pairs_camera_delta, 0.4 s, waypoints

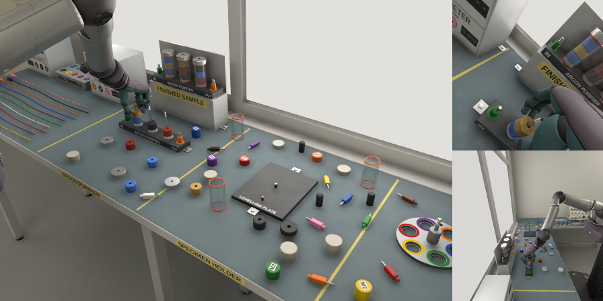R -293 -125 1302, 4 84 55, 49 -49 72, 37, tips 15 20 124, 24 73 125, 6 73 125, -10 41 59, -22 41 54. Base. Camera 665, -4 -84 -55

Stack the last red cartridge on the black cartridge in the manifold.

position x=-1 y=-11 z=-7 grip=+1 thumb thumb_x=+0 thumb_y=-1 thumb_z=+0 index index_x=+0 index_y=+1 index_z=+0 middle middle_x=+0 middle_y=+0 middle_z=+0 ring ring_x=+0 ring_y=-1 ring_z=+5 little little_x=+0 little_y=-1 little_z=+4 | base forward=+0 left=+0 turn_left=+0.0
